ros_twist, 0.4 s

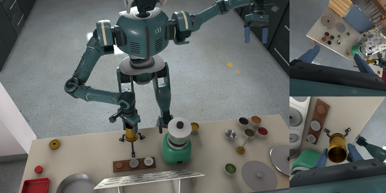R 464 -157 157, 0 1 -100, -80 -60 0, 62. L 303 511 468, 63 -11 -77, 17 -95 27, 110. Base. Camera 1149 -191 1107, -68 11 -73, 19 98 -2

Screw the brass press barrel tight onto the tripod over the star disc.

right_twist: {linear: {x: -0.001, y: 0.000, z: 0.000}, angular: {x: 0.00, y: -0.02, z: 2.07}}
right_gripper: {position: 0.062}
left_twist: {linear: {x: 0.000, y: 0.000, z: 0.000}, angular: {x: 0.00, y: 0.00, z: 0.00}}
left_gripper: {position: 0.110}
cmd_vel: {linear: {x: 0.000, y: 0.000}, angular: {z: 0.000}}
